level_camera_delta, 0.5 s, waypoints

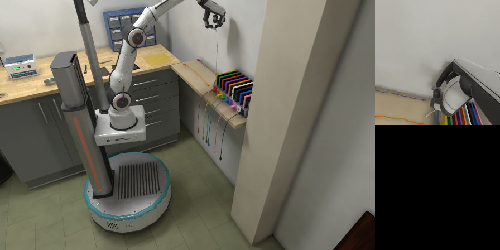R 162 477 1580, 3 99 16, 98 -6 21, 1, tips 25 50 155, 26 81 158, 9 64 89, -14 61 79, -32 59 72. Base. Camera 1728, -1 61 79, 100 1 0

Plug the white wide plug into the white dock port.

R453642608500481499499t501509496i502491495m500500500r500500500l500500500 B500500500
